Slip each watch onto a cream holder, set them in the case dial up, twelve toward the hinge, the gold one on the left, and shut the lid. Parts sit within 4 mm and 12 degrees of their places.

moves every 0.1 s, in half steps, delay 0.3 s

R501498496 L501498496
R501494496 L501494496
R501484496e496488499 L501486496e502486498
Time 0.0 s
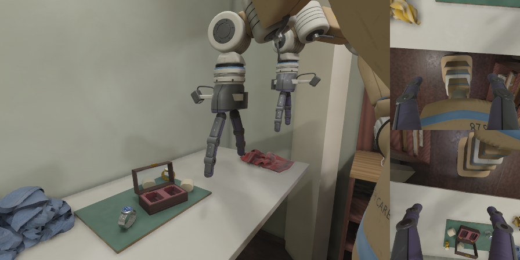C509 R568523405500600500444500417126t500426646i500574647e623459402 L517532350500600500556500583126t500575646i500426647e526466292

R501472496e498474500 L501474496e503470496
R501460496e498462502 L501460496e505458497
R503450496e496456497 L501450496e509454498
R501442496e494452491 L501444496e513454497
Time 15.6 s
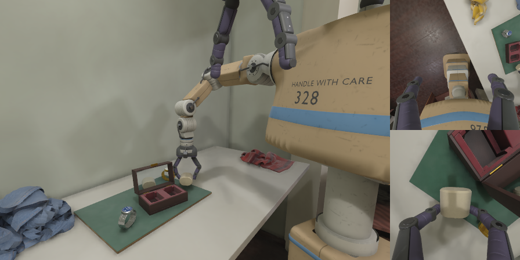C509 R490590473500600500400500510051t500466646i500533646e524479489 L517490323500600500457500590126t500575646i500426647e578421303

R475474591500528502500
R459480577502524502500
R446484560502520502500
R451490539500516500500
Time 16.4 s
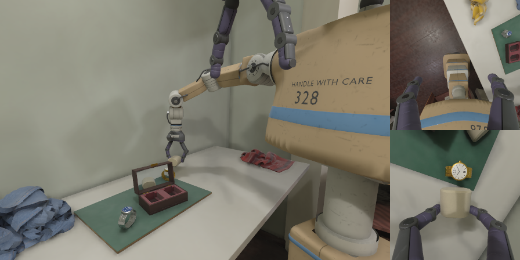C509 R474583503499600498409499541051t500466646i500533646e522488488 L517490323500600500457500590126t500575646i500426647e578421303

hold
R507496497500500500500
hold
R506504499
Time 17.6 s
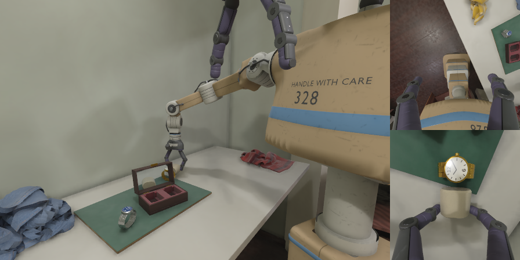C509 R475595502499600499409500542051t500466646i500533646e518500483 L517490323500600500457500590126t500575646i500426647e578421303

R494494470
R494494472
R494494472
R493496474
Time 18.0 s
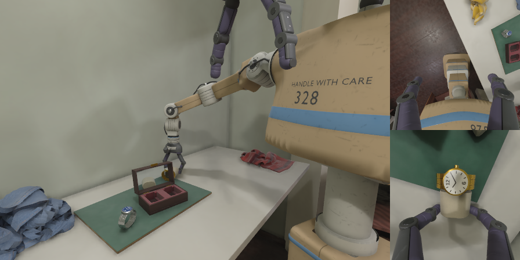C509 R472596497499600499409500542051t500466646i500533646e518501482 L517490323500600500457500590126t500575646i500426647e578420303

R493496474
R496496481
R501496488
hold
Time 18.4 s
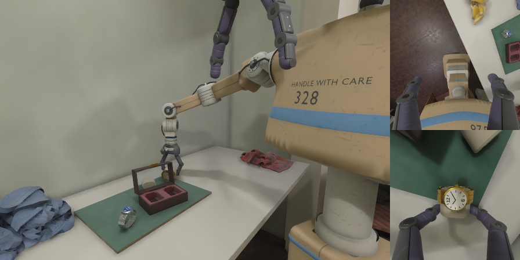C509 R470596492499600499409500542051t500466646i500533646e517501481 L517490323500600500457500590126t500575646i500426647e578420303

hold
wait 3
R507494497
hold
R507496497
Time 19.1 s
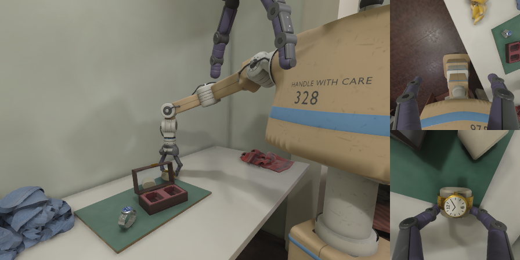C509 R470596491499600499409500542051t500466646i500533646e517502481 L517490323500600500457500590126t500575646i500426647e578420303

hold
hold
Rt500513497i500480495
Rt500505499i500493499
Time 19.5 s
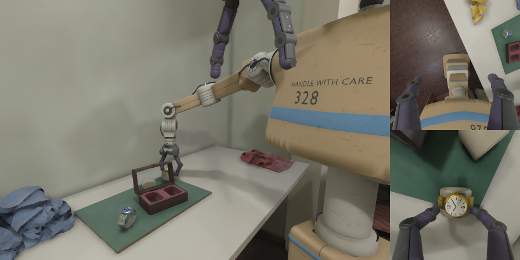C509 R470596491499600499409500542051t500466646i500534647e517501481 L517490323500600500457500590126t500575646i500426647e578420303

R505490497t500499500i500501500
R505480497t500497500i500503500
R505466497t500495500i500504500
R503454495500498500500t500493500i500506500
R499456485500490500500t500496500
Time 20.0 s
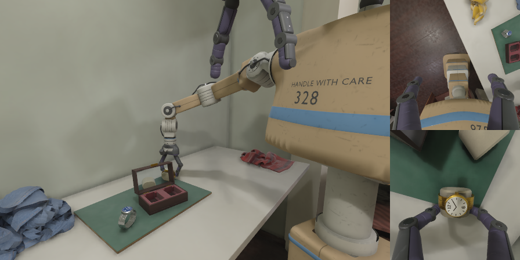C509 R470595491499600499409500542054t500464646i500535647e517500482 L517490323500600500457500590126t500575646i500426647e578420303

R496462479500478500500i500503500
R500482482500448500500
R500498490500420500500
R503506495500406500500
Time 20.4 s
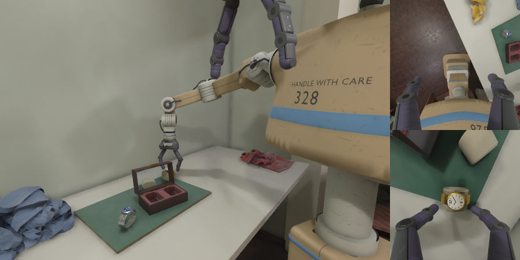C509 R469587488499600499406500534066t500458646i500541647e518496484 L517490323500600500457500590126t500575646i500426647e578420303

R503506496500402500500
R505504497502402500500
R505504497502402500500
R505506497500402500500
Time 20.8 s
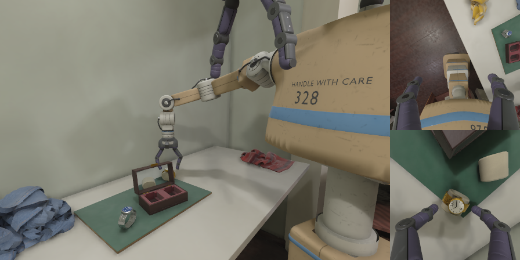C509 R468588487500600499404500471066t500458646i500541647e517496483 L517490323500600500457500590126t500575646i500426647e578421303

R503510496500410502500
R503516496500438502500
R504518499502466500500
R504510499
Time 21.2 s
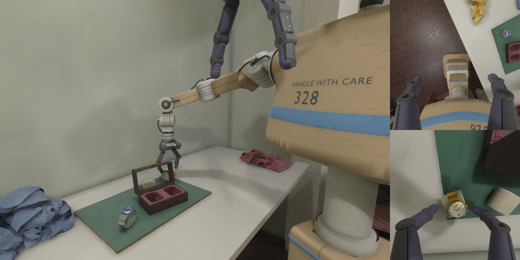C509 R468590487501600500439500421066t500458646i500541647e516497482 L517490323500600500457500590126t500575646i500426647e578420303

hold
hold
hold
R503496496t500505500i500495500
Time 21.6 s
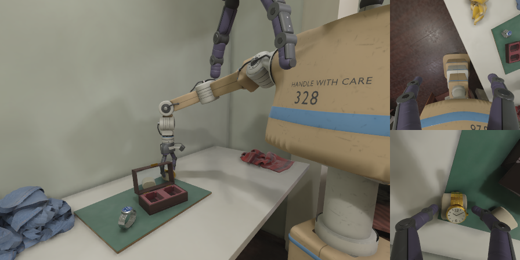C509 R468593487500600500459500409066t500458646i500541647e516498481 L517490323500600500457500590126t500575646i500426647e578420303

R501498494
Rt500505500i500495500
Rt500505500i500495500
R505496497t500505500i500495500
Rt500505500i500495500
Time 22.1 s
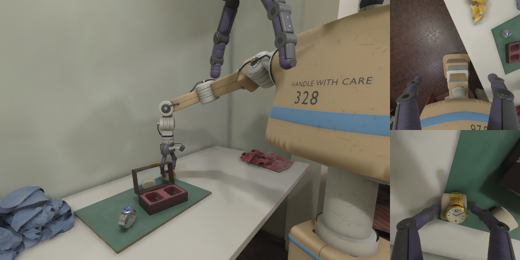C509 R468593486500600500458500409057t500463646i500537647e515498481 L517490323500600500457500590126t500575646i500426647e578420303

Rt500505500i500495500
Rt500502500i500495500
R504494499t500507498i500488497
R507478497t500516496i500476493
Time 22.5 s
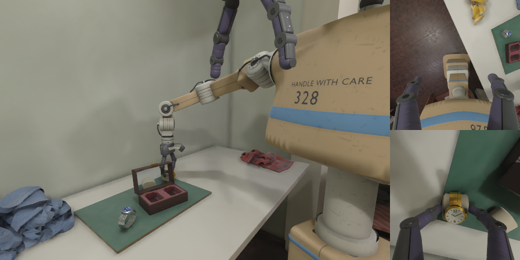C509 R468593486500600500458500409048t500468646i500532647e515498481 L517490323500600500457500590126t500575646i500426647e578420303

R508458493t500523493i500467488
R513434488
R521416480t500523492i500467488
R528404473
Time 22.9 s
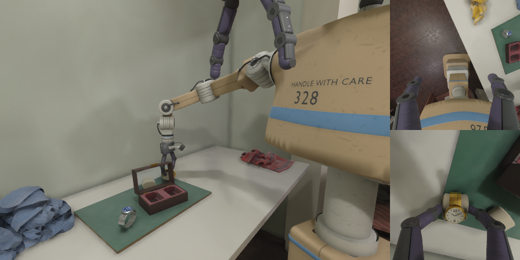C509 R469588485500600500458500409044t500470646i500530646e516496483 L517490323500600500457500590126t500575646i500426647e578420303

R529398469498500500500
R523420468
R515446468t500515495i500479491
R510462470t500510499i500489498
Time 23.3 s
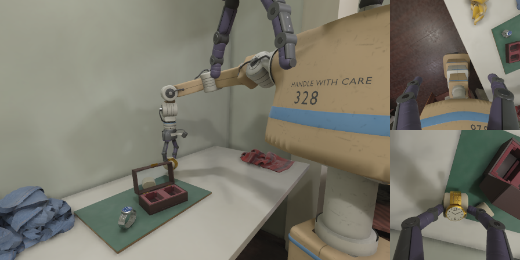C509 R473571481500600501458500409016t500482642i500515642e522482488 L517490323500600500457500590126t500575646i500426647e578420303

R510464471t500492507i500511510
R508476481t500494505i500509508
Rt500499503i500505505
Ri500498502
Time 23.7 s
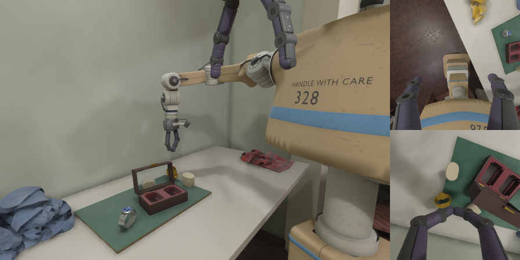C509 R475562475500600500458500409000t500490643i500504641e523478489 L517490323500600500457500590126t500575646i500426647e578421304

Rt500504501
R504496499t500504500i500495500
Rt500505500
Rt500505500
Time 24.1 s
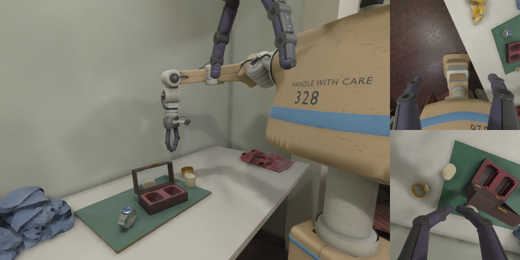C509 R475561474500600500458500409003t500489646i500508647e523479489 L517490323500600500457500590126t500575646i500426647e578421303

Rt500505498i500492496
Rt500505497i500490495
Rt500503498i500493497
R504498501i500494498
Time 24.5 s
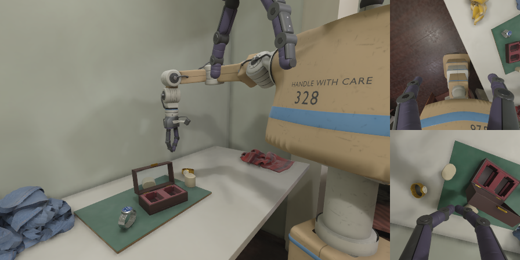C509 R475561474500600500458500409000t500493646i500505646e523479489 L517490323500600500457500590126t500575646i500426647e578421303

R509504508500492500500t500493501i500505501
R512514519500482500500t500476502i500526502
R516524530500468502500t500465501i500536501
R521528537500456502500t500470499i500535499
R522530541502444502500t500483498
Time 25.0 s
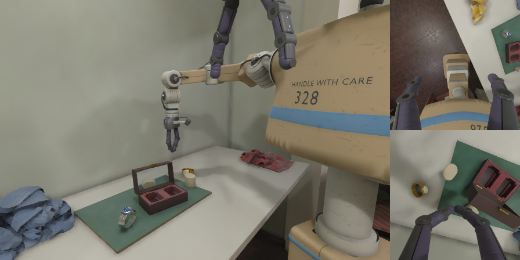C509 R476563476501600500464500407012t500483647i500512648e524477489 L517490323500600500457500590126t500575646i500426647e578421303

R522532541502438500500
R522530539507438497500
R519528535513440495500t500499500
R518524530518440492500
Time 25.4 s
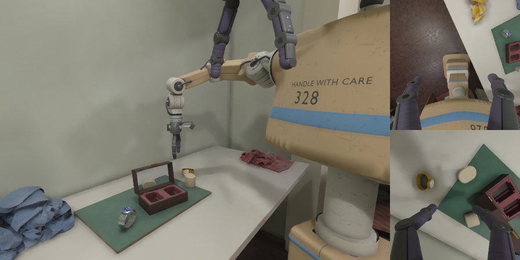C509 R480570484500600500502500400075t500454646i500545647e527473490 L517490323500600500457500590126t500575646i500426647e578421303

R519524528523440488500
R517524528528444485500
R517524528528448481500
R517524528529450478500
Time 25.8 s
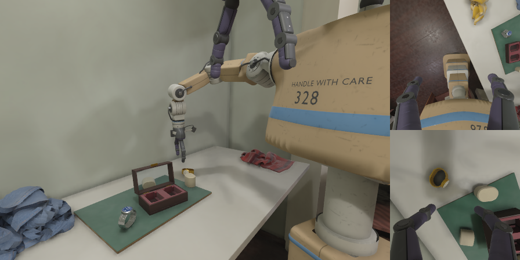C509 R483576492504599513545510411077t500453646i500547647e525477490 L517490323500600500457500590126t500575646i500426647e578421303

R517526528530450474500
R519528528531450470500
R519528528529454469500e471554471
R516528530527460469500e468544467
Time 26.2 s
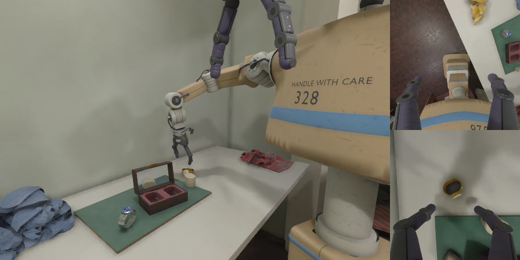C509 R486583500511591539580515442077t500453646i500547647e521489487 L517490323500600500457500590126t500575646i500426647e578421303

R514524530524468472500
R515522526519476477500
R514516519511484486500
R510506510506492493500
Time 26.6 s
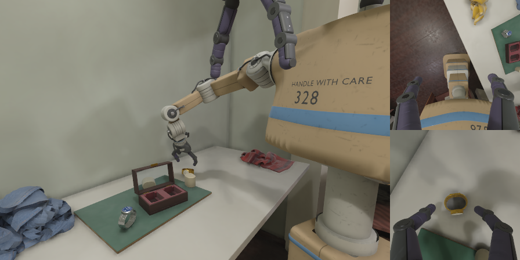C509 R489588507516581557594505466077t500453646i500547647e515499481 L517490323500600500457500590126t500575646i500426647e578420303

hold
R502496498
hold
R502498498i500499500
